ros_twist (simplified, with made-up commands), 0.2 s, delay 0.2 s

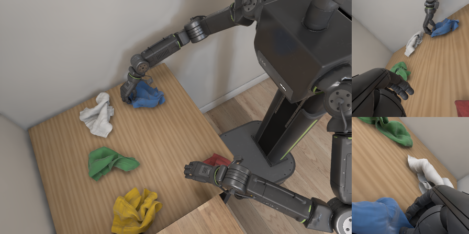R 599 -343 832, 3 1 -100, 96 29 3, 8, tips 13 30 104, 18 50 105, 4 52 105, -10 51 102, -24 52 92. L 467 145 942, 12 -13 -98, -66 73 -17, 50, tips 13 -8 105, 18 -71 105, 4 -71 105, -11 -71 102, -23 -73 92. Base. Camera 567 368 1802, -11 -48 -87, -92 38 -9

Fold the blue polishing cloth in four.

right_twist: {linear: {x: 0.000, y: 0.000, z: 0.000}, angular: {x: 0.00, y: 0.00, z: 0.00}}
right_gripper: {position: 0.000}
right_thumb: {thumb_x: 0.011, thumb_y: 0.054, thumb_z: -0.046}
right_index: {index_x: 0.000, index_y: -0.036, index_z: -0.021}
right_middle: {middle_x: 0.000, middle_y: -0.020, middle_z: -0.009}
right_ring: {ring_x: 0.000, ring_y: -0.008, ring_z: 0.000}
right_little: {little_x: 0.000, little_y: -0.009, little_z: 0.000}
left_twist: {linear: {x: 0.000, y: 0.000, z: 0.000}, angular: {x: 0.00, y: 0.00, z: 0.00}}
left_gripper: {position: 0.050}
left_thumb: {thumb_x: 0.000, thumb_y: 0.000, thumb_z: 0.000}
left_index: {index_x: 0.000, index_y: 0.000, index_z: 0.000}
left_middle: {middle_x: 0.000, middle_y: 0.000, middle_z: 0.000}
left_ring: {ring_x: 0.000, ring_y: 0.000, ring_z: 0.000}
left_little: {little_x: 0.000, little_y: 0.000, little_z: 0.000}
cmd_vel: {linear: {x: 0.000, y: 0.000}, angular: {z: 0.00}}
